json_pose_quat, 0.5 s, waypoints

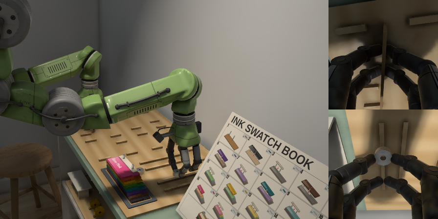R 506 -286 811, 8 0 -100, -1 100 0, 19, tips 18 -17 147, 18 18 147, -18 8 144, -18 -8 143. L 390 195 763, 0 0 -100, 99 -15 0, 0, tips 18 7 146, 18 -7 145, -18 -8 145, -18 7 146. Base. Camera -11 -1059 1368, 46 80 -38, 88 -48 5
{"right": {"position": [0.506, -0.286, 0.811], "rotation": [0.041, -0.003, 0.999, 0.000], "gripper": 0.019, "thumb": [0.018, -0.017, 0.147], "index": [0.018, 0.018, 0.147], "middle": [-0.018, 0.008, 0.144], "ring": [-0.018, -0.008, 0.143]}, "left": {"position": [0.390, 0.195, 0.763], "rotation": [0.001, -0.758, -0.652, 0.000], "gripper": 0.000, "thumb": [0.018, 0.007, 0.146], "index": [0.018, -0.007, 0.145], "middle": [-0.018, -0.008, 0.145], "ring": [-0.018, 0.007, 0.146]}, "base": [0.000, 0.000, 0.000]}

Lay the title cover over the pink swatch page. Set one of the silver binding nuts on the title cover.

{"right": {"gripper": 0.004, "thumb": [0.018, -0.010, 0.144], "index": [0.018, 0.008, 0.143], "middle": [-0.018, 0.009, 0.144]}, "left": {"position": [0.390, 0.194, 0.770], "rotation": [0.000, -0.758, -0.652, 0.001], "thumb": [0.018, -0.005, 0.140], "index": [0.018, 0.009, 0.138], "middle": [-0.018, 0.008, 0.138], "ring": [-0.018, -0.009, 0.138]}}
